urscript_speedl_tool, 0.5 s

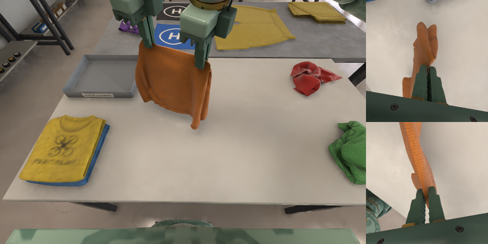R 42 219 315, 0 99 12, 50 -11 86, 8. L -85 216 389, 1 99 12, 51 -11 86, 3. Base. Head 0 56. Camera 512, 0 83 56, 100 0 0

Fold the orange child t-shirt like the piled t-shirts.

speedl(in_tool([0.008, -0.087, 0.006, 0.05, -0.04, 0.39]), a=5) # right
rq_move(237) # right
speedl(in_tool([0.002, -0.028, 0.011, 0.06, -0.05, 0.39]), a=5) # left
rq_move(251) # left
set_base([0.000, 0.000, 0.000])
set_head([0.00, 0.00])
